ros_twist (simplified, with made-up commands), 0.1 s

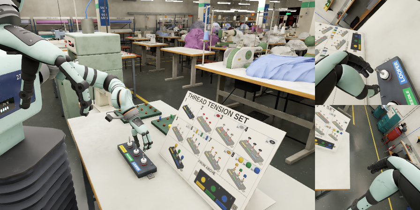R 468 -311 1224, 0 0 -100, 100 0 0, 81, tips 13 -10 103, 18 89 104, 3 90 105. L 494 110 886, 6 0 -100, -86 51 -5, 26, tips 13 -20 104, 20 -58 105, 5 -59 105. Base. Camera 664 -575 1336, -14 92 -37, 99 15 -1

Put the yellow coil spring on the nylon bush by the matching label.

right_twist: {linear: {x: -0.004, y: 0.004, z: 0.002}, angular: {x: 0.00, y: 0.00, z: 0.00}}
right_gripper: {position: 0.081}
right_thumb: {thumb_x: 0.000, thumb_y: 0.000, thumb_z: 0.000}
right_index: {index_x: 0.000, index_y: 0.000, index_z: 0.000}
right_middle: {middle_x: 0.000, middle_y: 0.000, middle_z: 0.000}
left_twist: {linear: {x: -0.047, y: 0.225, z: 0.025}, angular: {x: 0.04, y: 0.07, z: 0.55}}
left_gripper: {position: 0.026}
left_thumb: {thumb_x: 0.000, thumb_y: 0.000, thumb_z: 0.000}
left_index: {index_x: 0.000, index_y: 0.000, index_z: 0.000}
left_middle: {middle_x: 0.000, middle_y: 0.000, middle_z: 0.000}
cmd_vel: {linear: {x: 0.000, y: 0.000}, angular: {z: 0.00}}
